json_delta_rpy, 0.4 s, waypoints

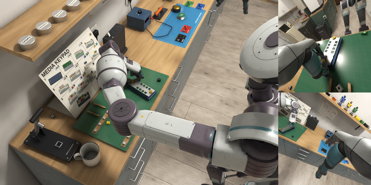R 327 -561 405, 0 0 -100, 100 -9 0, 119, tips 21 -14 152, 30 130 154, 6 130 155. L 708 -168 40, 0 0 -100, 85 53 0, 4, tips 26 -40 133, 27 -74 135, 9 -55 79. Camera 262 696 1097, 27 -58 -77, -90 -43 1

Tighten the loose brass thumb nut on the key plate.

{"right": {"position": {"x": 0.3, "y": -0.2, "z": -0.1}, "thumb": {"thumb_x": -0.1, "thumb_y": 0.1, "thumb_z": 0.0}, "index": {"index_x": 0.0, "index_y": -0.1, "index_z": 0.0}}, "left": {"position": {"x": 0.4, "y": -0.9, "z": -1.0}, "rotation": {"roll": 0.1, "pitch": 0.0, "yaw": -0.1}, "grip": 0.07, "thumb": {"thumb_x": 0.0, "thumb_y": 2.8, "thumb_z": -0.1}, "index": {"index_x": 0.1, "index_y": -3.7, "index_z": -0.3}, "middle": {"middle_x": 0.0, "middle_y": 0.0, "middle_z": -0.1}}}
